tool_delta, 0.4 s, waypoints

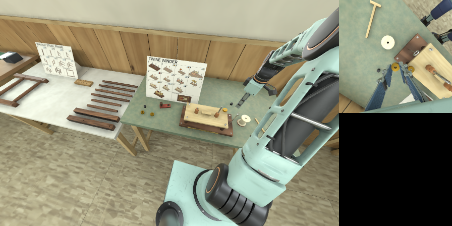R 438 541 447, -1 100 1, -72 0 -70, 25. Base. Camera 692, 0 82 57, 100 0 0

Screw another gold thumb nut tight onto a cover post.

R505563465498500409475 B500500500
